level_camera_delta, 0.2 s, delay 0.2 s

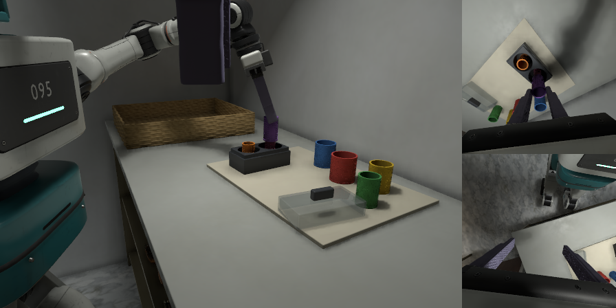R -15 10 263, 0 100 0, 2 0 100, 128. L 103 175 837, 34 94 -2, 6 0 100, 37. Base. Camera 1094, 0 31 95, 100 1 0

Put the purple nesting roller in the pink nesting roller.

R500500500 L500536500500500500495 B500500500
